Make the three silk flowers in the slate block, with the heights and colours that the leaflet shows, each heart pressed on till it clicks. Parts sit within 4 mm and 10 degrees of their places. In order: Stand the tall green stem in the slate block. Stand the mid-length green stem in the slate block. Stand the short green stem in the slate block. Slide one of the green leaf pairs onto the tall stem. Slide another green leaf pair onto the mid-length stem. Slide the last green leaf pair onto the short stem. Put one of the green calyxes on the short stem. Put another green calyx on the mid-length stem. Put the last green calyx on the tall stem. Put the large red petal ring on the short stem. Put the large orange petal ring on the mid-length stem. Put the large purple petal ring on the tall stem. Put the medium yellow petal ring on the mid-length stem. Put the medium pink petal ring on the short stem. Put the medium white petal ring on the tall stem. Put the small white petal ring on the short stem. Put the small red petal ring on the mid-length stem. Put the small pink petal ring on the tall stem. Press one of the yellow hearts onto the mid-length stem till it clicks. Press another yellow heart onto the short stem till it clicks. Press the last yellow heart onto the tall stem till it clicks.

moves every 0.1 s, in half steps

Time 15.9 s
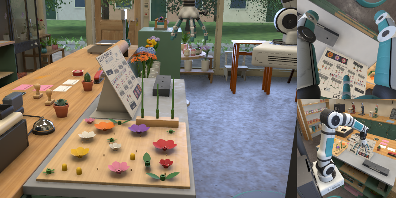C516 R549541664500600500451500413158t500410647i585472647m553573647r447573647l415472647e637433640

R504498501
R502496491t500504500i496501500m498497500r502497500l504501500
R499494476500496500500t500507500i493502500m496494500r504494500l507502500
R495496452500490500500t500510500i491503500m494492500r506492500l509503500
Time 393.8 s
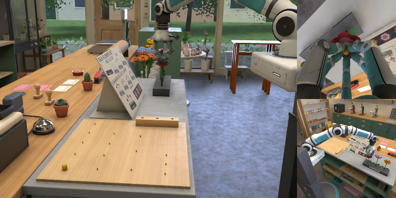C516 R518570684500600500400500508026t500478646i520494646m512517646r488517646l480494646e579481607

R504498498i502499501m502502501
R504488498t500501501i499500501m500499501r500500501l501500501
R503468497t500501500
R501458493t500501500
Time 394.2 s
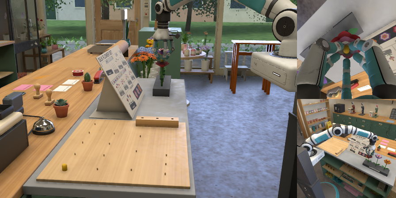C516 R519568684500600500400500508030t500477647i522493647m514518647r487519647l478493647e580479606

R499464486
R492476465500498500500
R483484432
R471486402500496500500
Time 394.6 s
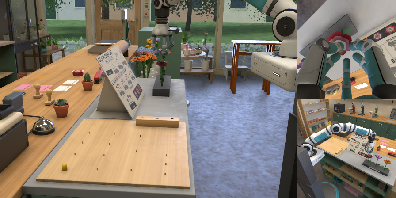C516 R516563677500600500400500507029t500478647i521493647m513518647r487518647l479493647e580472601

R465490381500494500500
R461494373500492500500
R461496370500492500500
R461498370499492502500
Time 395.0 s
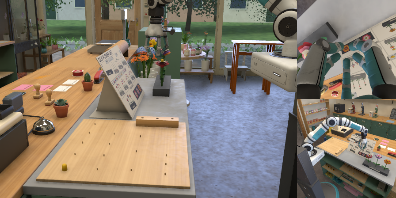C516 R508562650500600501400500502029t500478647i521493647m513518647r487518647l479493647e579460587

R460500372497490500500
R460502372498490499500
R459504373500490500500
R459506373499488502500
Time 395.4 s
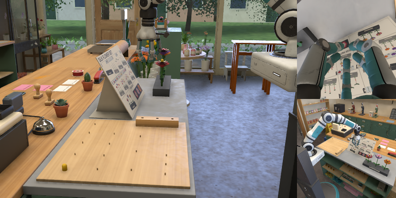C516 R498562622500600501400500495029t500478647i521493647m513518647r487518647l479493647e576454575

R459506373499488502500
R457510375498488499500
R457512375498488499500
R454514375499488502500
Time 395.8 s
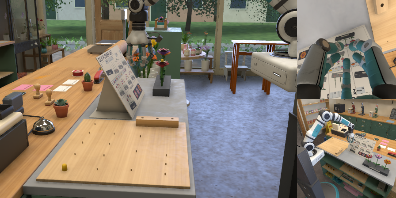C516 R490564598500600500401500487029t500478647i521493647m513518647r487518647l479493647e572453564

R454514375499488502500
R455516378499490502500
R453520380499490502500
R451524380500488500500
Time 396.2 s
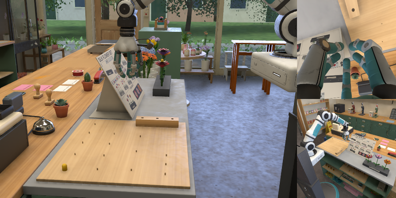C516 R478569568500600500403500478029t500478647i521493647m513518647r487518647l479493647e566456554

R449526382500488500500
R448530383497490500500
R447536385499492502500
R445542391499492502500
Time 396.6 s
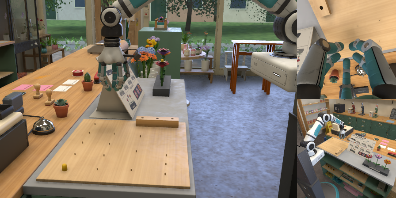C516 R466576542500600501405501470029t500478647i521493647m513518647r487518647l479493647e557466543

R441550395499492502500
R438560411499492502500
R439570430499494502500
R450566454499496502500
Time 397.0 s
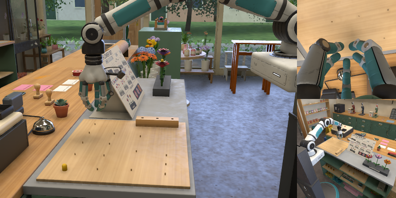C516 R452589522501600501406501465029t500478647i521493647m513518647r487518647l479493647e546488533

R465552479
R481530498
R495510503
R500500503
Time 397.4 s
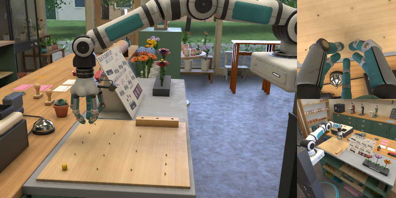C516 R447597519501600500407501464029t500478647i521493647m513518647r487518647l479493647e543500532

R500498503499498502500
hold
hold
R503496503 B500503499
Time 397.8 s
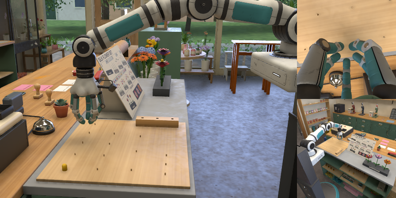C516 R447597519500600500407500463029t500478647i521493647m513518647r487518647l479493647e543500532

B501510497
B502521495
B504532492
B505543490
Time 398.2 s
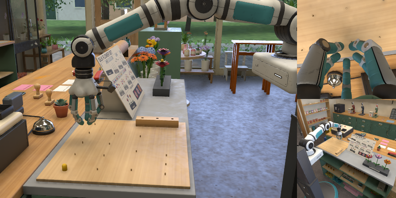C516 R446597514500600500406500465029t500478647i521493647m513518647r487518647l479493647e542500525

B506551488
B506557486
B507562484
B508565484
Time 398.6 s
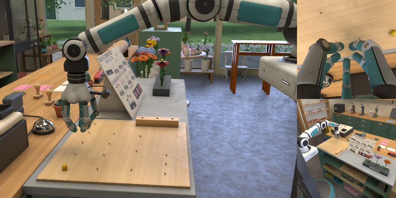C516 R444597498500600500405500469029t500478647i521493647m513518647r487518647l479493647e540500505

B508566484
B507565484
B507562484
B506557486
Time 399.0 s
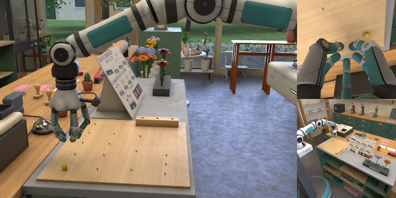C516 R440597479500600500404500473029t500478647i521493647m513518647r487518647l479493647e536500482

B506550488
B505541490
B503531492
B502520495
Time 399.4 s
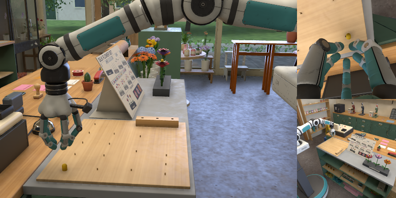C516 R437597467500600500403500476029t500478647i521493647m513518647r487518647l479493647e534500467

B501510497
hold
hold
hold
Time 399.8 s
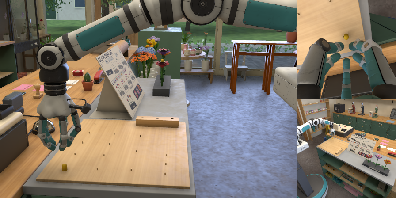C516 R436597466500600500403500477029t500478647i521493647m513518647r487518647l479493647e533500465

hold
R507508498
R511516499
R513524500
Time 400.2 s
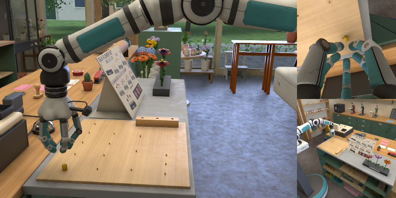C516 R437599465500600500403500477029t500478647i521493647m513518647r487518647l479493647e533500465

R511530499
R511538499
R508540499
R507534501
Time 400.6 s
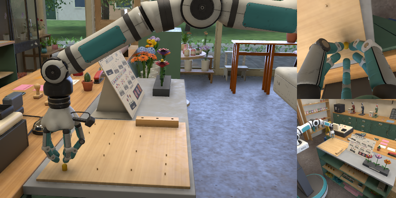C516 R439607465500600500403500477029t500478647i521493647m513518647r487518647l479493647e533503464

R504528501
R502520501
R503518503
hold
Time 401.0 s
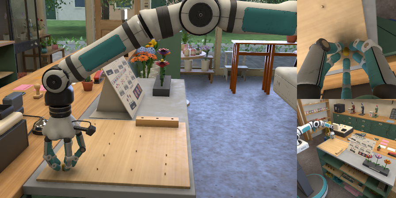C516 R439613465500600500403500477029t500478647i521493647m513518647r487518647l479493647e532506464

hold
hold
hold
R502498501
Rt500502500i498501500m498498500r501498500l502501500
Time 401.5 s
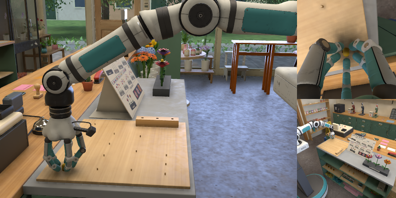C516 R439613465500600500403500477029t500478647i521493647m513518647r487518647l479493647e532507464

Rt500505500i495502500m496495500r503495500l505502500
Rt500505500i495502500l505502500
Rt500505500i494502500m496495500r504495500l506502500
Rt500505499i494502499m496495499r504495499l506502499
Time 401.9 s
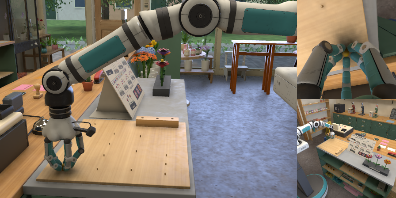C516 R439613465500600500403500477018t500483647i516495647m510513647r490514647l484495647e532507464

Rt500505499i494502499m496495499r504495499l506502499
Rt500505500i494502499m496495499r504495499l506502499
Rt500501500i498501499m499498499r501498499l502501499
Rt500505497i491503495m495492495r505493495l509503495
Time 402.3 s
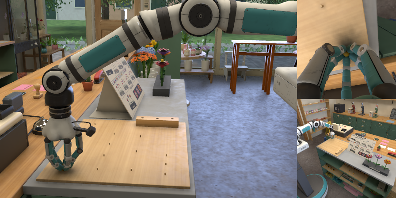C516 R439613465500600500403500477012t500486647i513496648m508511648r492511648l486496648e532507464

Rt500510494i485505490m491487490r509487490l516505490
Rt500512492i481506487m489484487r511485488l519506487
Ri482506488
Rm490485489
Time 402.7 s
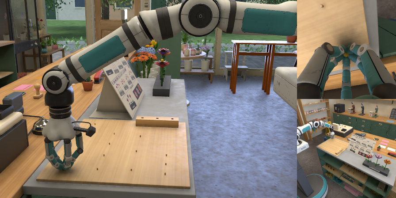C516 R439613465500600500403500477009t500487646i512496646m507510646r493510646l487496647e532507464

Ri483506489
Rm490486489
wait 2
R503498503
R505498504
hold
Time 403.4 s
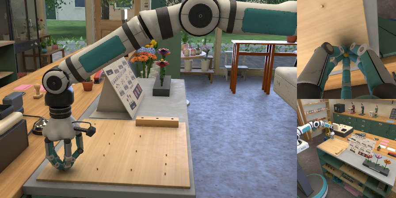C516 R439613465500600500403500477009t500487646i512496646m507510646r493510646l488496646e532506464

hold
hold
R503476503
R502454504
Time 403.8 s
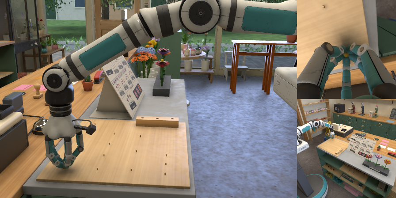C516 R439610465500600500403500477009t500487646i512496646m507510646r493510646l488496646e532505465

R507436511
R517430524500502500500
R531424551
R543424577
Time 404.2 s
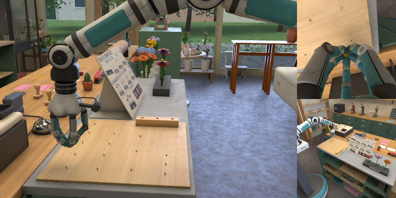C516 R444595473499600500403499478009t500487646i512496646m507510646r493510646l488496646e536491467

R554428593498502499500
R559436599l518504488
R560442603501504498500
R561446606
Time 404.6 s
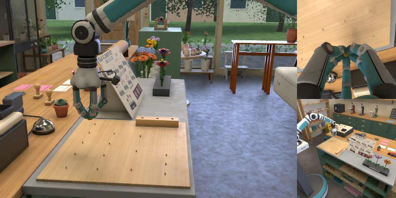C516 R456582494499600500402499480009t500487646i512496646m507510646r493510646l488496646e544473477

R561450606501502498500r510487490
R561452606501504498500
R562454607
R562456607500504500500
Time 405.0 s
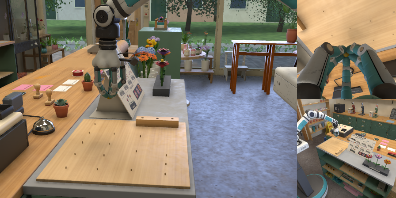C516 R469572517499600500402500482009t500487646i512496646m507510646r493510646l488496646e554463486

R562458607
R562458607501504498500
R563458606501504498500
R563462606500504500500
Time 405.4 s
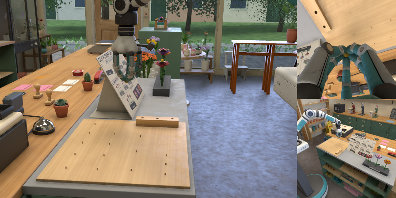C516 R482563541499600500401499485009t500487646i512496646m507510646r493510646l488496646e563458494

R564462609500504500500
R564464609501504498500
R564464609501504498500
R562464607
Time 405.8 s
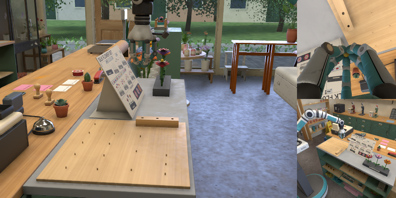C516 R494556561500600500401500487009t500487646i512496646m507510646r493510646l488496646e570457503

R564466609500502500500
R564468609501504498500
R564470609501504498500
R562472607m491486489l518505488
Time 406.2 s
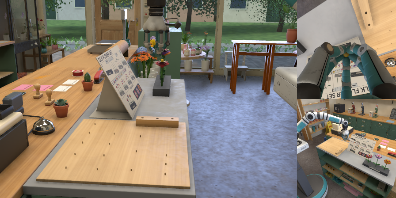C516 R509549588500600500401500490009t500487646i512496646m507510646r493510646l488496646e574460513

R562476602500502500500
R555480591
R541490567
R525498539
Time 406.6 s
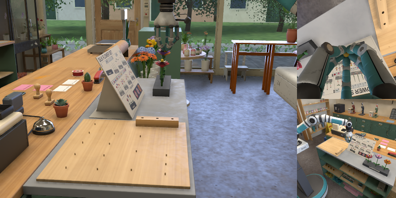C516 R519546606500600499400500490009t500487646i512496646m507510646r493510646l488496646e577468523

R513500516
hold
hold
hold
hold
